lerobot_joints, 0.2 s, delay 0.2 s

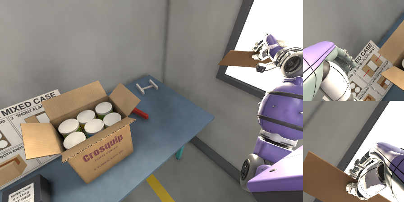R joints 33 26 51 113 24 -60 -11, 436 -618 448, 60 -41 -68, 55 -40 73, 0, tips 15 39 123, 24 52 125, 6 53 125, -10 43 56. L joints 131 67 -94 107 83 -73 35, 507 279 482, 0 0 -100, -99 13 0, 72, tips 15 -3 125, 24 -91 126, 6 -90 125, -10 -40 66. Torso joints 491. Base. Head -25 42. Camera 129 -35 676, 67 -31 -67, -42 -91 0
{"right_j1.pos": 33.4, "right_j2.pos": 26.4, "right_j3.pos": 51.1, "right_j4.pos": 112.6, "right_j5.pos": 24.3, "right_j6.pos": -60.2, "right_j7.pos": -10.7, "right_grip.pos": 0, "right_thumb_x.pos": 15.0, "right_thumb_y.pos": 39.4, "right_thumb_z.pos": 123.4, "right_index_x.pos": 23.8, "right_index_y.pos": 52.3, "right_index_z.pos": 125.0, "right_middle_x.pos": 6.5, "right_middle_y.pos": 52.8, "right_middle_z.pos": 124.9, "right_ring_x.pos": -9.8, "right_ring_y.pos": 42.6, "right_ring_z.pos": 56.1, "left_j1.pos": 130.6, "left_j2.pos": 67.2, "left_j3.pos": -94.1, "left_j4.pos": 107.2, "left_j5.pos": 83.0, "left_j6.pos": -72.7, "left_j7.pos": 34.6, "left_grip.pos": 75, "left_thumb_x.pos": 15.0, "left_thumb_y.pos": -3.1, "left_thumb_z.pos": 124.5, "left_index_x.pos": 24.1, "left_index_y.pos": -90.5, "left_index_z.pos": 125.6, "left_middle_x.pos": 6.2, "left_middle_y.pos": -90.1, "left_middle_z.pos": 125.4, "left_ring_x.pos": -9.8, "left_ring_y.pos": -40.4, "left_ring_z.pos": 65.9, "t1.pos": 491.4, "forward.pos": 0.0, "left.pos": 0.0, "turn_left.pos": 0.0, "pan.pos": -24.9, "tilt.pos": 41.9}

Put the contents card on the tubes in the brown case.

{"right_j1.pos": 35.7, "right_j2.pos": 27.2, "right_j3.pos": 44.3, "right_j4.pos": 120.1, "right_j5.pos": 30.4, "right_j6.pos": -76.1, "right_j7.pos": -4.2, "right_grip.pos": 0, "right_thumb_x.pos": 15.7, "right_thumb_y.pos": 46.6, "right_thumb_z.pos": 121.3, "right_index_x.pos": 22.8, "right_index_y.pos": 47.7, "right_index_z.pos": 123.4, "right_middle_x.pos": 6.2, "right_middle_y.pos": 48.2, "right_middle_z.pos": 122.9, "right_ring_x.pos": -9.8, "right_ring_y.pos": 42.2, "right_ring_z.pos": 56.0, "left_j1.pos": 130.7, "left_j2.pos": 67.3, "left_j3.pos": -94.0, "left_j4.pos": 107.2, "left_j5.pos": 83.1, "left_j6.pos": -72.7, "left_j7.pos": 34.5, "left_grip.pos": 75, "left_thumb_x.pos": 15.3, "left_thumb_y.pos": -3.0, "left_thumb_z.pos": 124.3, "left_index_x.pos": 24.1, "left_index_y.pos": -90.7, "left_index_z.pos": 125.6, "left_middle_x.pos": 6.2, "left_middle_y.pos": -90.3, "left_middle_z.pos": 125.4, "left_ring_x.pos": -9.8, "left_ring_y.pos": -40.4, "left_ring_z.pos": 66.0, "t1.pos": 491.1, "forward.pos": 0.2, "left.pos": -0.1, "turn_left.pos": 0.0, "pan.pos": -24.9, "tilt.pos": 41.9}
